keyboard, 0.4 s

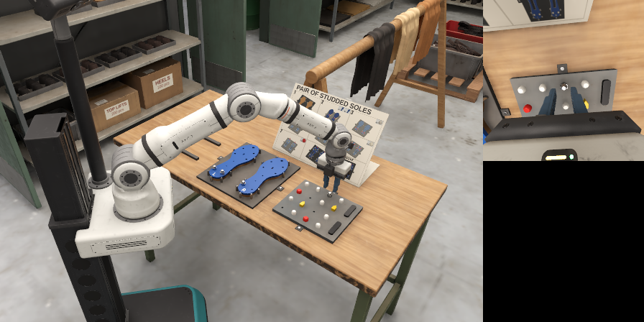R 331 976 1162, 1 100 0, 77 -1 -64, 28. Base. Camera 1022, 0 59 80, 100 0 0

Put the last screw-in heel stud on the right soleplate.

> f22 s1
